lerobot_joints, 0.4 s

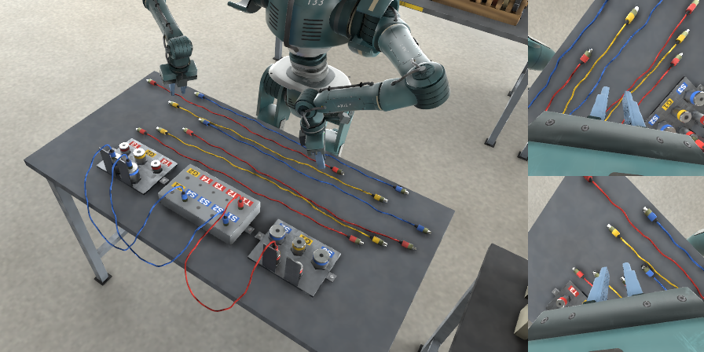R joints 83 68 -107 128 72 -91 6, 308 -323 138, -11 -28 -95, -84 54 -6, 26. L joints 99 46 -125 127 80 -80 19, 312 234 135, -9 27 -96, 89 45 4, 26. Torso joints 492. Base. Camera 1171 571 1069, -57 -35 -74, -55 83 3
{"right_j1.pos": 83.4, "right_j2.pos": 68.0, "right_j3.pos": -106.8, "right_j4.pos": 127.8, "right_j5.pos": 71.9, "right_j6.pos": -91.5, "right_j7.pos": 5.9, "right_grip.pos": 23, "left_j1.pos": 99.3, "left_j2.pos": 45.7, "left_j3.pos": -125.3, "left_j4.pos": 127.2, "left_j5.pos": 80.4, "left_j6.pos": -79.6, "left_j7.pos": 18.7, "left_grip.pos": 23, "t1.pos": 492.0, "forward.pos": 0.0, "left.pos": 0.0, "turn_left.pos": 0.0}

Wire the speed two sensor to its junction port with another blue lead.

{"right_j1.pos": 77.9, "right_j2.pos": 59.0, "right_j3.pos": -118.6, "right_j4.pos": 138.5, "right_j5.pos": 61.7, "right_j6.pos": -103.1, "right_j7.pos": 14.6, "right_grip.pos": 23, "left_j1.pos": 88.3, "left_j2.pos": 54.8, "left_j3.pos": -130.8, "left_j4.pos": 137.8, "left_j5.pos": 63.5, "left_j6.pos": -95.7, "left_j7.pos": 14.7, "left_grip.pos": 23, "t1.pos": 490.9, "forward.pos": 0.0, "left.pos": 0.0, "turn_left.pos": 0.0}
